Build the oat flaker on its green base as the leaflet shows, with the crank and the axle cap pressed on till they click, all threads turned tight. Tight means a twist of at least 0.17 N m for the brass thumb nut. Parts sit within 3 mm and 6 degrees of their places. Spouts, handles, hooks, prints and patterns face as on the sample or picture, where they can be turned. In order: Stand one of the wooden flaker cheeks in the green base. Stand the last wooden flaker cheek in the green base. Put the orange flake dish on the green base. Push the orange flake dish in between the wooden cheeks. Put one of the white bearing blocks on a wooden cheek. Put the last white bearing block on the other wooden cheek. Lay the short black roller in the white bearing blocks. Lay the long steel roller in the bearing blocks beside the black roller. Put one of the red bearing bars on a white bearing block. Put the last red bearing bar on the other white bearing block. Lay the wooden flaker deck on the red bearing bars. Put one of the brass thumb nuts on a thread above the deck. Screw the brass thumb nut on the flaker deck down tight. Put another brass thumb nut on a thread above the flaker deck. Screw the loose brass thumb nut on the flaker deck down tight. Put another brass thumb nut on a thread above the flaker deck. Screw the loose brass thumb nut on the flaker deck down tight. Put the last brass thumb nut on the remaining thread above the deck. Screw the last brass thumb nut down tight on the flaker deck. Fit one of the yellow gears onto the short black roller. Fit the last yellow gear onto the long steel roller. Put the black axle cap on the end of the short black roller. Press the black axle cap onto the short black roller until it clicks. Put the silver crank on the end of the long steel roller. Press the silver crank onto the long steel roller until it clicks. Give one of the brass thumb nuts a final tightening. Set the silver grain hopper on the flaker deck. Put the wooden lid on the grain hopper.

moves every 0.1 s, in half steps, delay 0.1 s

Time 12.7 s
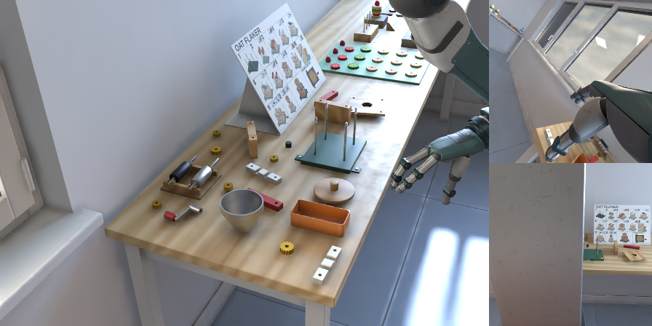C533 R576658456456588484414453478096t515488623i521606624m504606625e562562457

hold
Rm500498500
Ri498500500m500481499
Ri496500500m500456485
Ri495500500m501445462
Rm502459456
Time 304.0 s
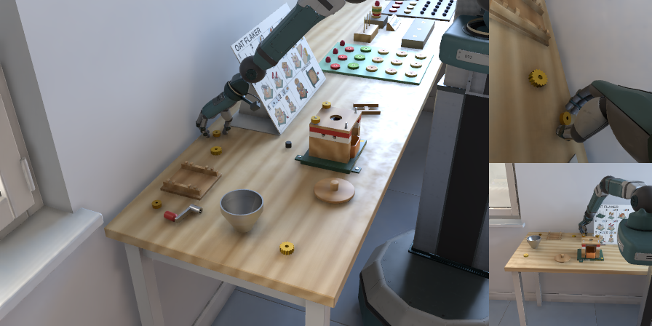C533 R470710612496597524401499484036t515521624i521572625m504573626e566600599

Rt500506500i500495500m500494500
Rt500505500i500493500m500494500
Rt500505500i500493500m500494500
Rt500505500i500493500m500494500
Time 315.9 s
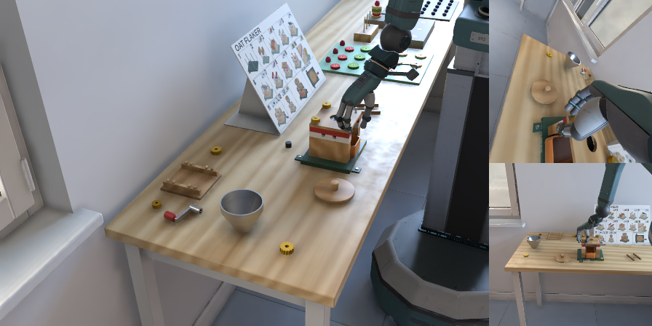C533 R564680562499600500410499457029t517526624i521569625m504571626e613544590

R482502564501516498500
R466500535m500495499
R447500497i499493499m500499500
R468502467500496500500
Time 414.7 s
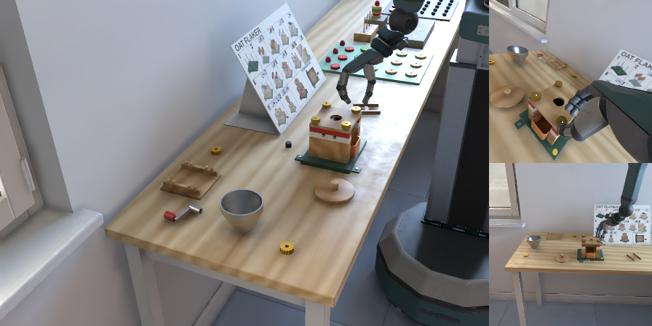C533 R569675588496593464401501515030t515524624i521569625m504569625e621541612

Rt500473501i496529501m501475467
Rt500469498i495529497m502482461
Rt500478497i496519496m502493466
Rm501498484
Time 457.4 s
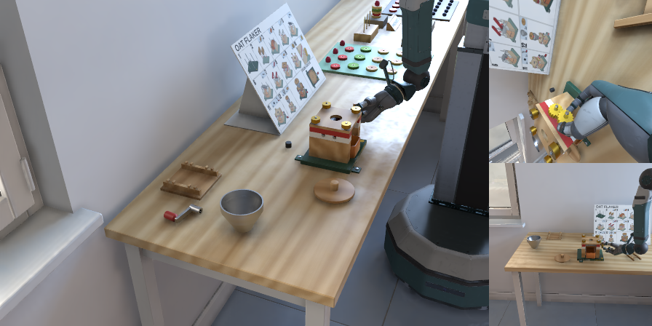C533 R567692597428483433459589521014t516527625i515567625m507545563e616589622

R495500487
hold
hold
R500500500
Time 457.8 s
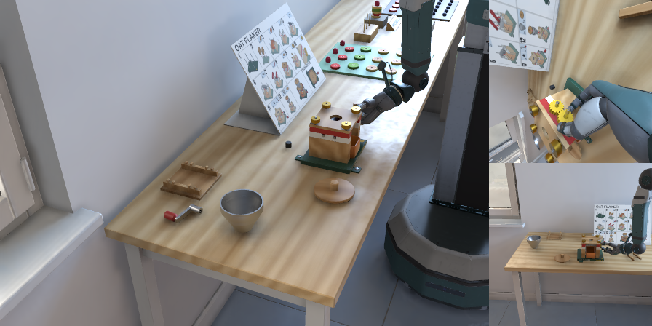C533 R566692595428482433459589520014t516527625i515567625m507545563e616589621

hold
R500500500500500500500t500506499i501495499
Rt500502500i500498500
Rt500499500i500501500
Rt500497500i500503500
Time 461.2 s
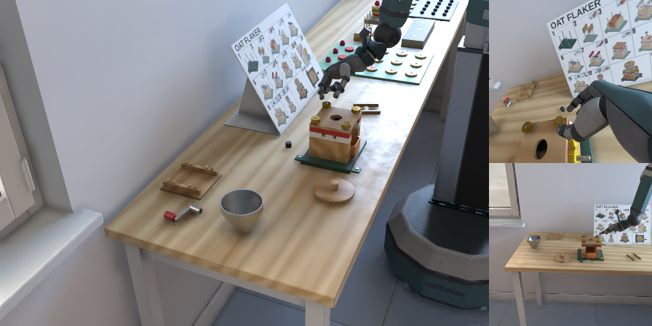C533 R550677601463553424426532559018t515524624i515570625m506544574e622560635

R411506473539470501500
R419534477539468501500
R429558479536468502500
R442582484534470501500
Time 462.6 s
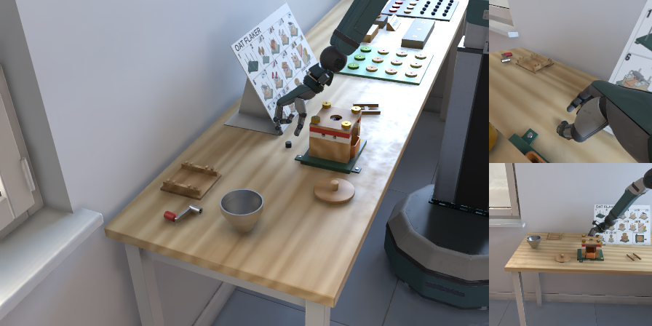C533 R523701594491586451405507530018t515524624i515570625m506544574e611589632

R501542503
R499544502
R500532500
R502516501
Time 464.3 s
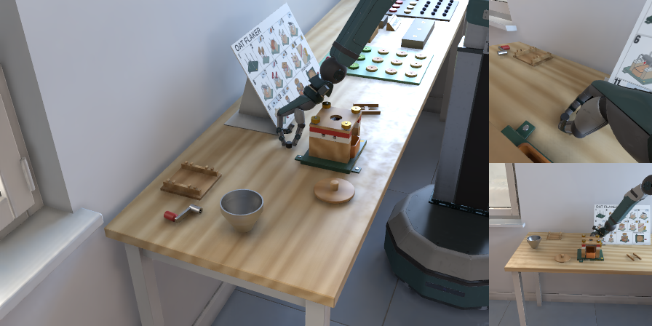C533 R523710594490586451405507530006t515531625i515560626m506544574e610596632

Rt502517494i503485493
Rt501513496i502489496m500500497
Rt500507498i500494498m500500497
Rm500500497
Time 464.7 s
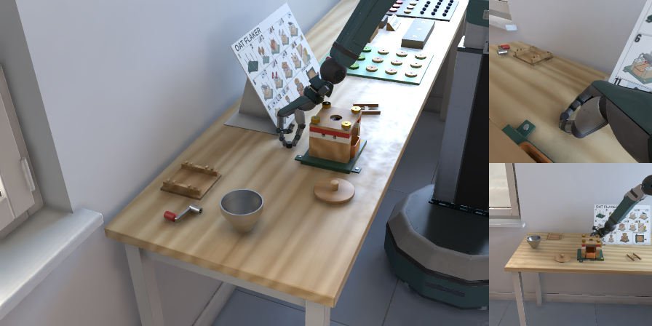C533 R523710594491586451405507530004t516532624i516559625m506544571e610596632

Rm500500497
Rm500500497
hold
R500484500m500500497
R502458501497502501500
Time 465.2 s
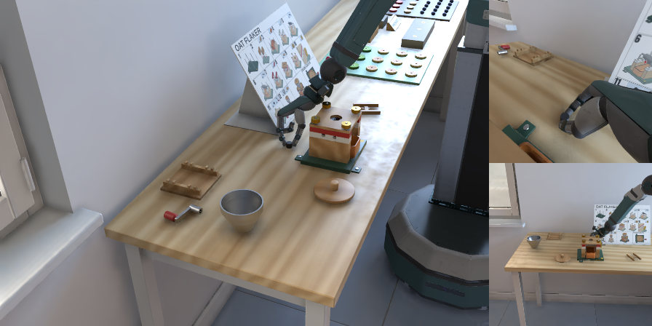C533 R523710594491586451405507530005t515532624i516559625m506544567e610596632

R509430504491508501500m500500497
R520406509481518503500
R531398513472526504500t501508498i501493498m500501498
R538402514466528503500t501510497i501491497
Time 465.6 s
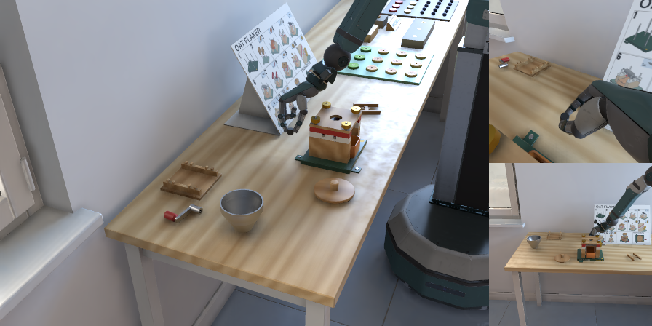C533 R525696595486583445407508536005t515532624i516559625m507544564e612583633

R539420515464530504500t501512497i502489497
R539442515461530505500t501513496i502487496
R540462513461528505500t501515495i502486495
R540474513459526504500t502516495i503484494
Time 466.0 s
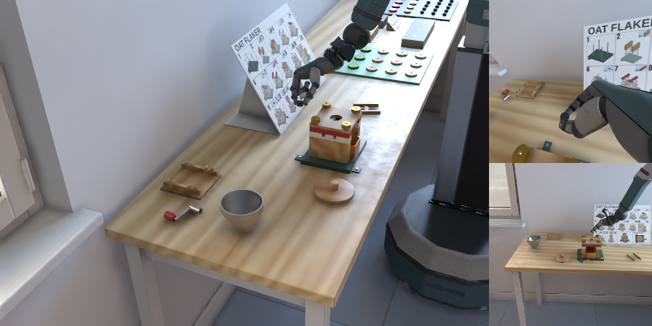C533 R533678598469565430416517552005t515532624i516559625m507545563e618566635

R540482513457526504500
R540488513457524504500
R541496511455522503500
R539500510455522503500
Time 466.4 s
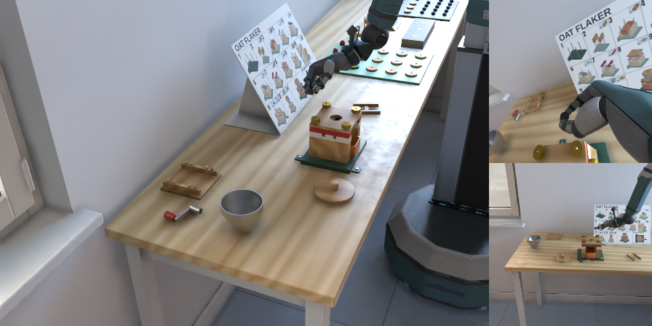C533 R541672601453540421427532560004t515533624i517559625m507545563e620563635

R538502512455520503500
R538506512454518502500t502513496i502487495
R541512511454516502500t501507498i500492497m500500499
R539518510454514502500t501505499i500494498
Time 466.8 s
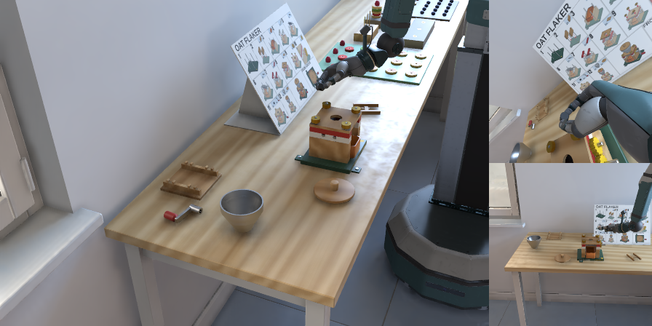C533 R549671603441512420435551557004t515533624i517559625m507545563e618567634

R539528510452514501500
R538540512450512501500t501506498
R537556511452510501500t501507498
R535576508454508502500
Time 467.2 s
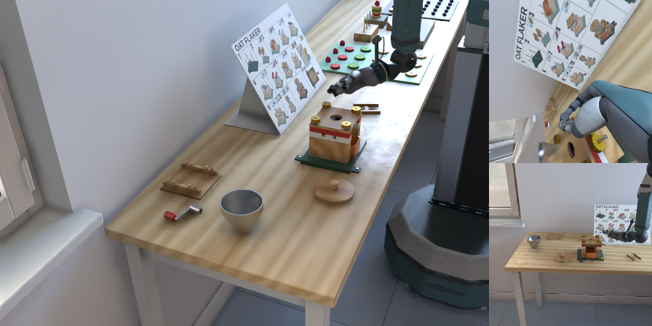C533 R557676606433484428439568541006t515532624i516560625m507545562e614579631

R529580504461504501500
R515566495477502499500
R505542493489500500500
hold
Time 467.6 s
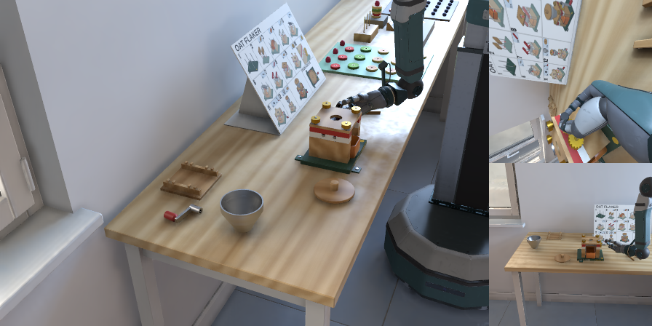C533 R563691607430465437440577524006t516532624i516560625m507545562e612600628

hold
R500500500501500498500
R500500500
hold
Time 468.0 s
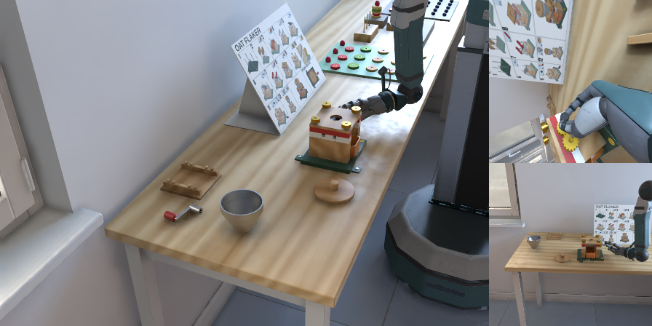C533 R563693607430464438440577522006t516532624i516560625m507545562e612603627

hold
hold
R497498501
hold
hold
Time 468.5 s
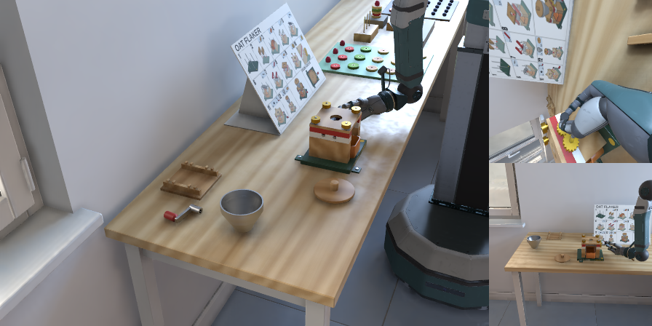C533 R562693607430464438441577522006t516532624i516560625m507545562e612602627

hold
R502500490490500487500
R501500481480500476500
R499500482484500480500
R497500486
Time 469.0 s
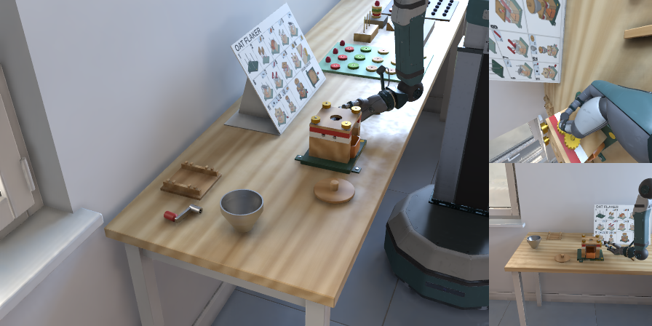C533 R562693605427466441447583517006t516532624i516560625m507545562e612599626

R496500490499498497500
R496498490
R497500492
R499500497
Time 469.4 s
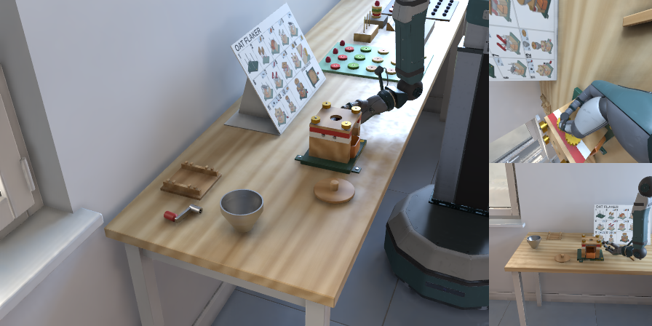C533 R562693602426467441451586514006t516532624i516560625m507545562e613598625

hold
hold
R499500497496500494500
R500500496493502491500
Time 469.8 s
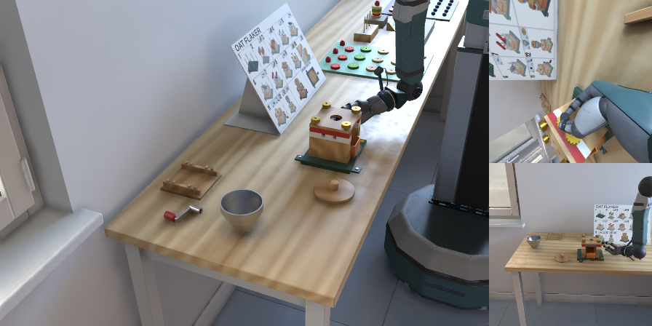C533 R561693602426467441451586514006t516532624i516560625m507545562e613598624

hold
hold
hold
Rt501509498i501492498m500500501
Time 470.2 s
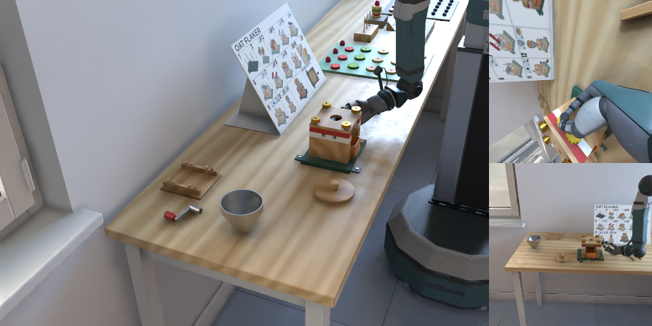C533 R561693601424468443454588511006t516532624i516560625m507545562e613596624

Rt502514495i502487495
Rt502515495i502486495
Rt502516495i503485495
hold
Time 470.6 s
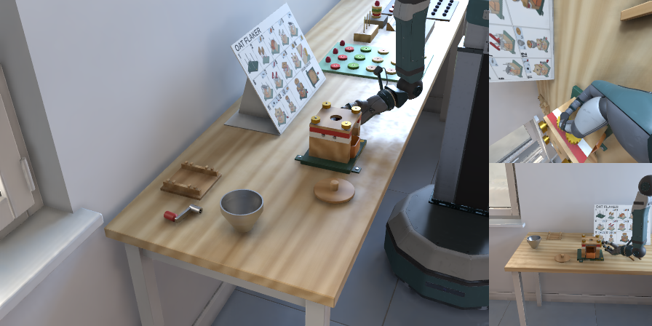C533 R561693601424468443454588512004t516533624i516559625m507545563e613596624

hold
R499500497i502484494
R498500495
R496500494500500500500
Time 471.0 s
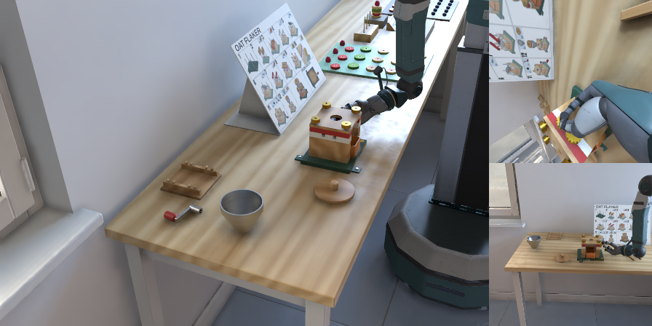C533 R561693601425468442454588511004t516533624i517559626m507545563e613596624

hold
R498500495500500500500t502517494i501483493
R496500494t502520493i502480492
Rt503524491i504477490
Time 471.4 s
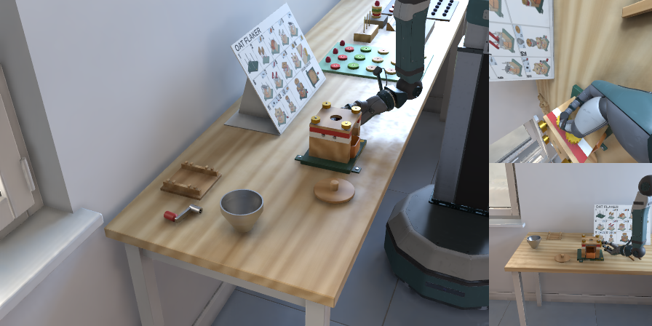C533 R561693601425468442454588511004t516533624i516559625m507545563e613596624

Rt504527488i505475488
Rt504530486i506472486
Rt504533484i506469484
R495498496
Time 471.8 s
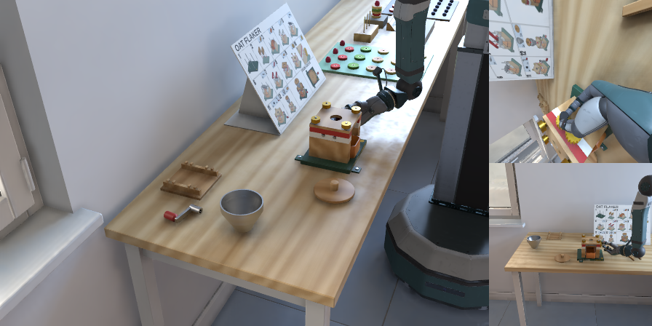C533 R561693600425469442454588511002t516534623i516558625m507545563e614596624

R496498494
R495498491t506532485
R493498491500500500500
R493496491
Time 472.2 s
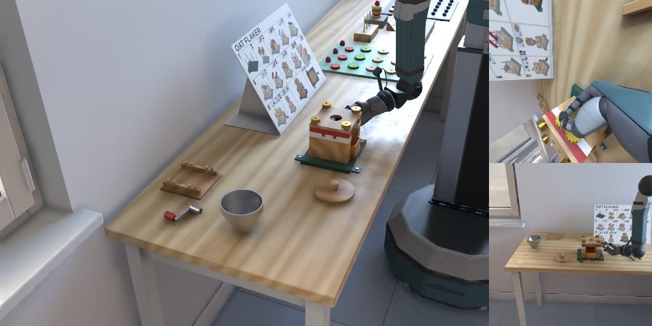C533 R561693600425469442455588511001t514535623i517557625m507545563e614596623

R491496490
R491496490499500502500
hold
hold
hold
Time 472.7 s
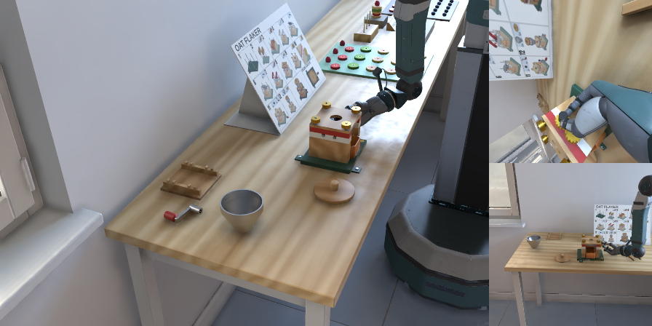C533 R561693600425469442455589511001t515535623i517556625m507545563e614597623

R491496490
R490496487
R489496485499498502500t507532484i505471484
R487496484t504531485i505470483
hold
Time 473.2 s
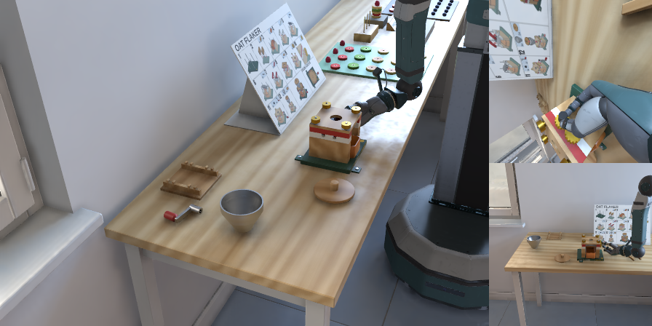C533 R561693600425469442455589511001t515535623i517556624m507545563e614597623

hold
R491494490
R494496493
R497498497499500502500
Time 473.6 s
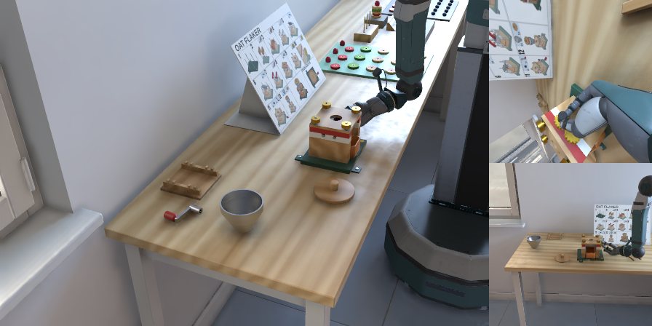C533 R561694600425469442455589511001t515534623i517555624m507545563e614597623

R500500500
R500500500500500500500
hold
hold
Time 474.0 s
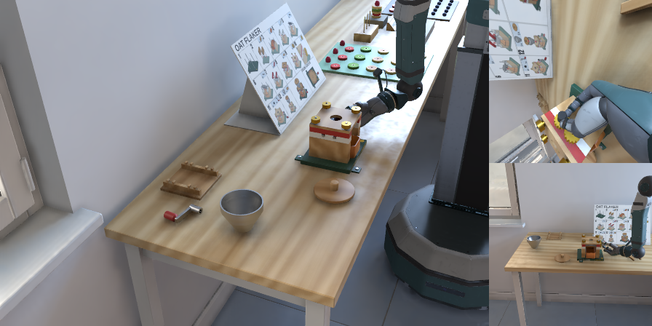C533 R561694600425469442455589511001t515535623i517555624m507545563e614597623

R500500500
hold
Rt504532485i505471484
hold
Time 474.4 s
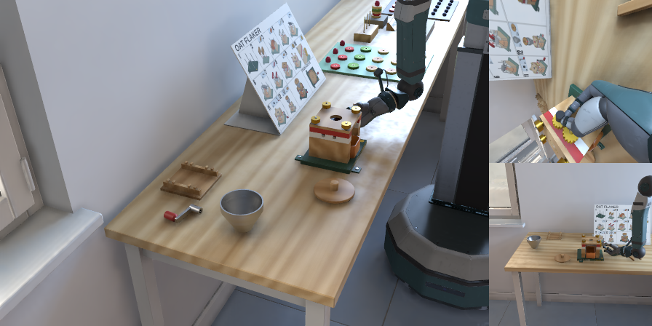C533 R562694600425469442455589511000t517540622i517550623m507545563e614597623

hold
R487496501t501524487i505477486
Ri505478486
Rt501521488i505480487
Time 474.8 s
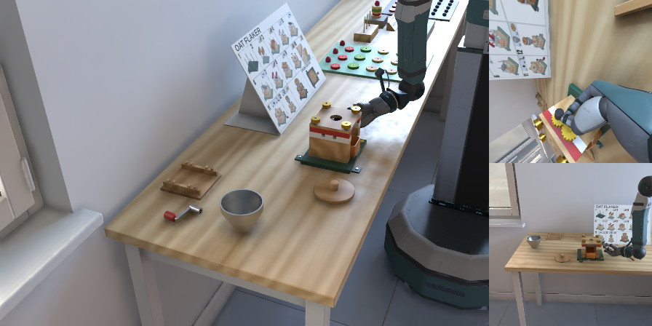C533 R563694600425469442455589510000t519542621i517549622m507545563e614597623

Rt499509495i502492495m500500502
Rt497491501i499511502m500499505
Rt496481503i497522505m500497508
Rt496478503i497522504m500499508
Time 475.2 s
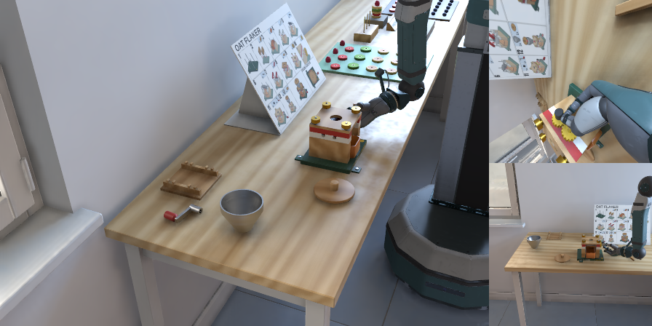C533 R563694600425469442455589510000t518542620i518550622m507545565e614597623

Rt496481503
Rt498492501i500504500m500500502
Rt500501500m499500502
Rt501505500
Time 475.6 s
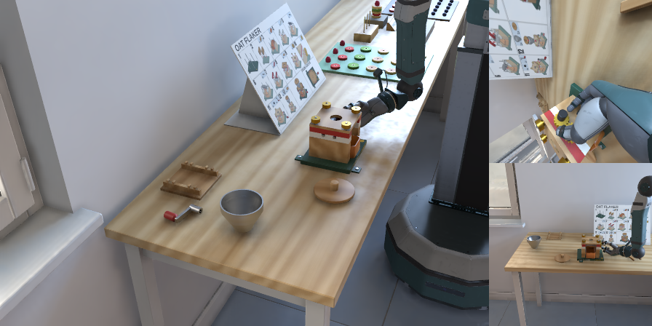C533 R561694599425468442455588511023t514519624i515572626m507544573e614597623

Rt501505500
hold
Rt500502500
hold
hold
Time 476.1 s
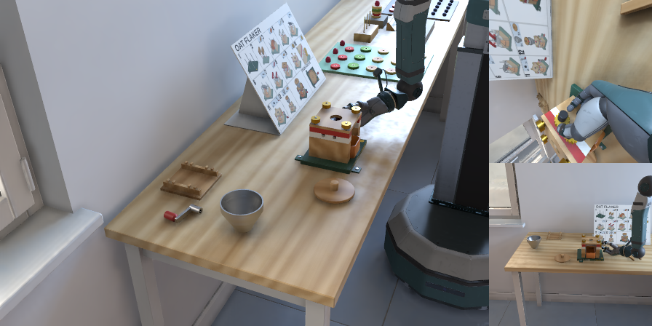C533 R561694600425468442455588511017t515525624i515572626m506543574e614597623

hold
R501500498
Rt500501500
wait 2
R510498524500504500500
R517492542500506500500
R516478535500506500500
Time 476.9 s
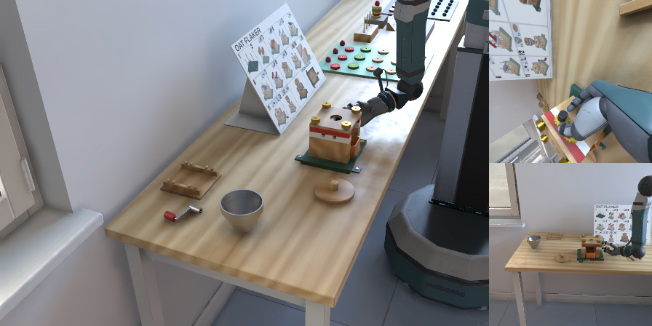C533 R562694601424468443455588511017t515526624i515572626m506543574e613597624

R509470519
R505478509
hold
hold
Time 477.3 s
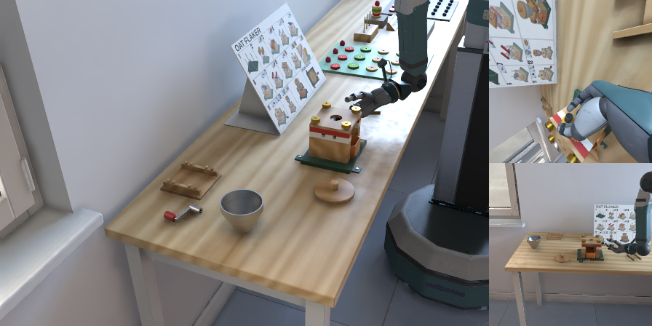C533 R565689607423469445455589512017t515526624i515572626m506543574e613592626

hold
Rt504502501i499504501m500500501
Rt528515497i500520501m500501515
Rt547534485i504547491m498530546
Rt545551468i510562474m497583543
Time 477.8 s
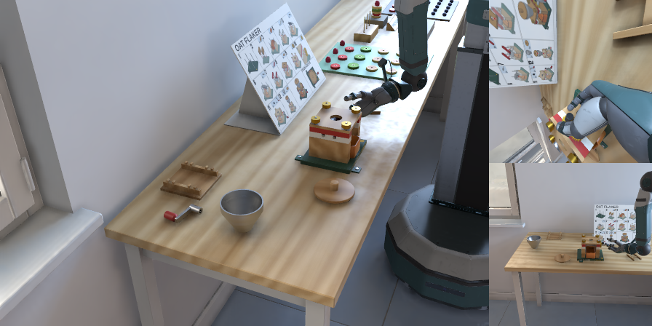C533 R564689607423468445455588512017t524529625i515579627m506543578e613592626

Rt520558457i510547473m499601513
Rt495547462i507524481m501575485
Rt487527479i503507493
Rt493509493i500498502m500506494
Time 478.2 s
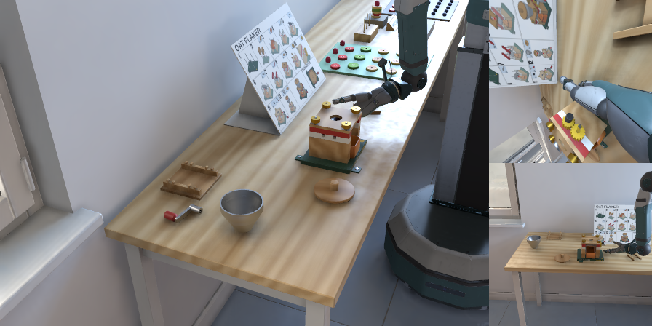C533 R564689607423468445455588512033t568592582i525640602m504640614e613592626

Rt497494505i494477518m499480511
Rt493479512i491445528m499434512
Rt482464512i493422521m501406481
Rt470456501i498432506m503425454
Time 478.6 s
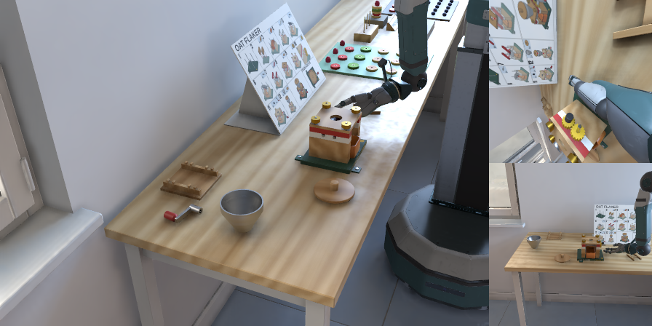C533 R564689607423468445455588512009t556594583i520617619m503618623e613592626

Rt473464494i501461497m502466455
Ri501484497m501493478
Rt490488497m500499493
Rt497497499
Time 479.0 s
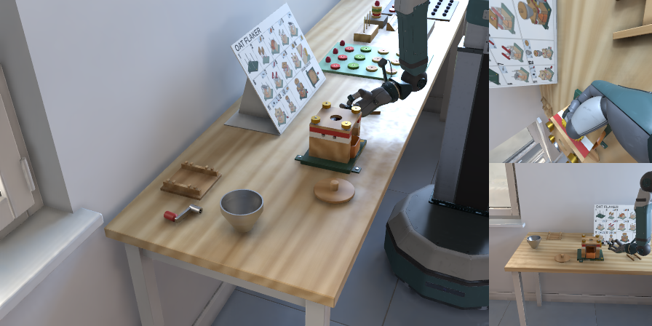C533 R564689607423468445455588512000t526549582i518551625m506544577e613592626

R500500500505500498500t497497499i500498499
R499500502515498495500
R500500504523496492500t499499499
R501502507531494489500
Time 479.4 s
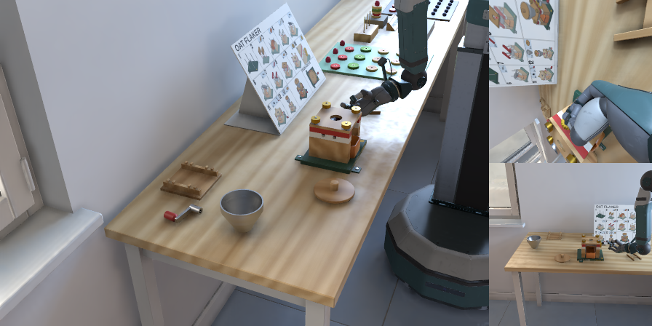C533 R564689607423472443456588516000t521544581i518548624m506544575e613590627

R500502506537490485500
R500502506539488484500
R500502506537486483500
R498502504537484483500
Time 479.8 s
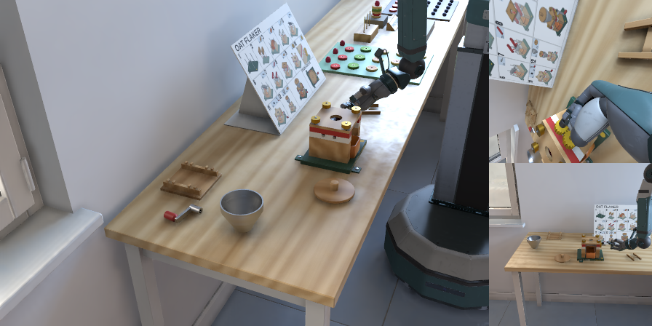C533 R565690608426496433463586536000t521544581i518548624m506544575e614581629

R494500498533484484500
R491500490525486487500
R490500487514490493500
hold
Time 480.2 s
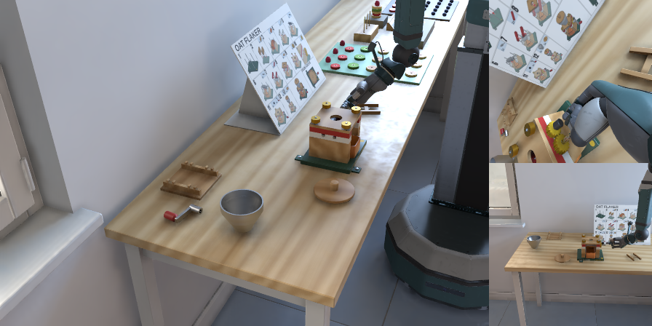C533 R564691607434520427467579552000t521544581i518548624m506544575e617572631

hold
hold
R496500494500498500500
R493500486
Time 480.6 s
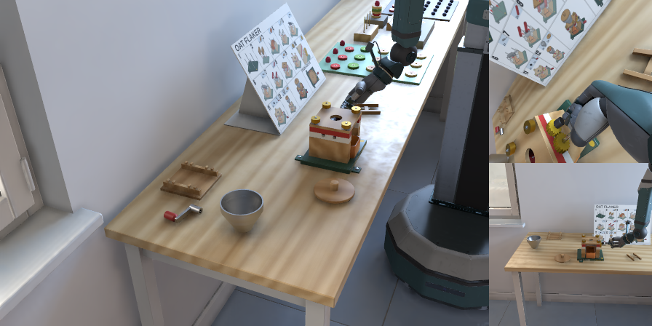C533 R563692606436523427467578553000t521544581i518548624m506544575e617571631

R493500486
R496500490500498500500
R497500492
R497500492i499504501
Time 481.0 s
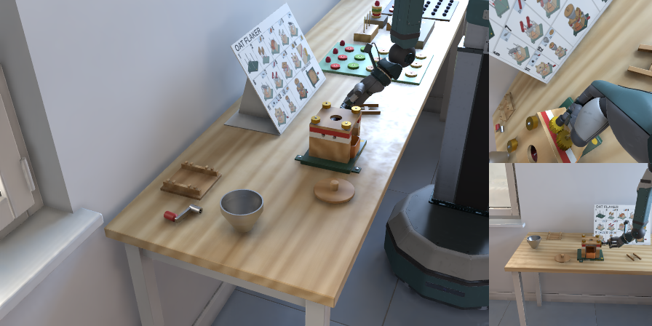C533 R562692604437523426467578553000t521544581i518548624m506544575e618571630

hold
R497500492i500499500
Ri500498500
R496500494
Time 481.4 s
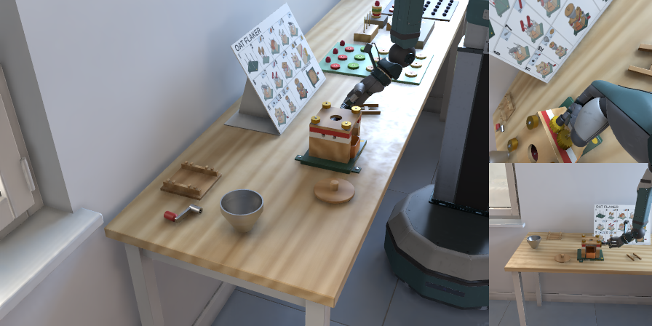C533 R562692603437523426467578552000t521544581i517549624m506544575e618571629

Ri499500500
R495500491500498500500i500498499
R496500490
R494500489i500497499
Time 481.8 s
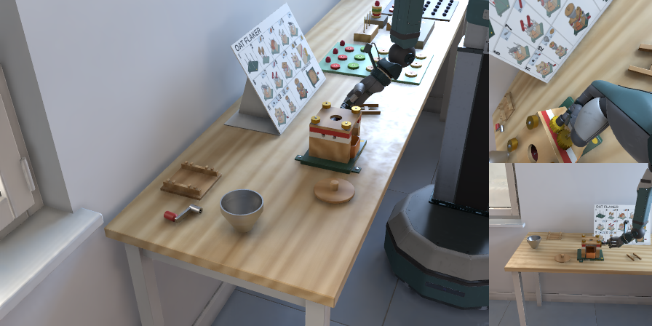C533 R562692603437523426467578552000t521544581i517548624m506544575e618571629

R493500486i500498499
R492500483i500497499
R490500483
R491500481
